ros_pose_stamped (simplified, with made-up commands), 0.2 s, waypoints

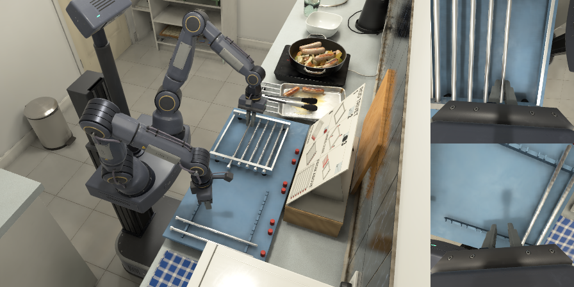R 411 -189 119, 7 4 -100, 41 -91 -1, 24. L 415 265 98, -1 -21 -98, -100 1 0, 9. Base. Camera 744 -814 1164, -29 62 -73, 92 38 -5
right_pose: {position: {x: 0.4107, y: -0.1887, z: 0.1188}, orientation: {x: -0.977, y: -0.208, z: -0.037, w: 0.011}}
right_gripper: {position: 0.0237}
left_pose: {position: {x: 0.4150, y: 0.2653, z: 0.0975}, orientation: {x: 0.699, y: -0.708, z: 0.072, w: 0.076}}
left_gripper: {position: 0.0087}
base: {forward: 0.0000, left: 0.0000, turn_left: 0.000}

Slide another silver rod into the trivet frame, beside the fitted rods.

right_pose: {position: {x: 0.4102, y: -0.2193, z: 0.1172}, orientation: {x: -0.992, y: -0.122, z: -0.037, w: 0.007}}
left_pose: {position: {x: 0.4149, y: 0.2654, z: 0.0977}, orientation: {x: 0.698, y: -0.708, z: 0.073, w: 0.076}}
left_gripper: {position: 0.0000}
base: {forward: 0.0001, left: -0.0001, turn_left: 0.000}
